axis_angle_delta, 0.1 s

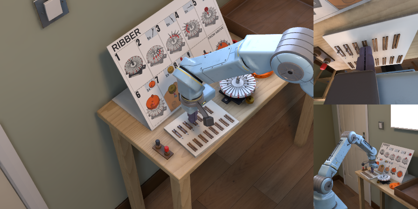R 609 189 792, 0 -1 -100, -6 -100 1, 0. Camera 4 796 1887, 51 -40 -77, -69 -72 -8

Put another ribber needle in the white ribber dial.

position: 0.0 0.0 1.5; rotation: 0.33 -0.80 0.51 0.1; gripper: 0.0
